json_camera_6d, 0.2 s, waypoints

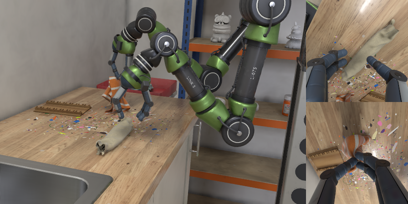R -129 -104 1358, -18 93 32, 90 28 -32, 0, tips 0 -8 145, 12 5 148, -12 4 146. L -67 38 1082, -14 94 30, -94 -3 -34, 42, tips 0 30 145, 12 -29 147, -12 -29 147. Base. Camera 1330, 5 -96 -27
{"right": {"position": [-0.129, -0.104, 1.358], "rotation": [0.385, -0.229, 0.894, 0.905, 0.284, -0.317], "gripper": 0.000, "thumb": [0.000, -0.008, 0.145], "index": [0.012, 0.005, 0.148], "middle": [-0.012, 0.004, 0.146]}, "left": {"position": [-0.067, 0.038, 1.082], "rotation": [0.312, 0.327, -0.892, -0.939, -0.035, -0.341], "gripper": 0.042, "thumb": [0.000, 0.030, 0.145], "index": [0.012, -0.029, 0.147], "middle": [-0.012, -0.029, 0.147]}, "base": [0.000, 0.000, 0.000]}

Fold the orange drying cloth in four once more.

{"right": {"position": [-0.128, -0.115, 1.369], "rotation": [0.417, -0.225, 0.881, 0.891, 0.291, -0.348], "gripper": 0.000, "thumb": [0.000, -0.003, 0.143], "index": [0.012, -0.001, 0.145], "middle": [-0.012, 0.000, 0.145]}, "left": {"position": [-0.067, 0.038, 1.082], "rotation": [0.312, 0.327, -0.892, -0.939, -0.035, -0.341], "gripper": 0.042, "thumb": [0.000, 0.030, 0.145], "index": [0.012, -0.029, 0.147], "middle": [-0.012, -0.029, 0.147]}, "base": [0.000, 0.000, 0.000]}
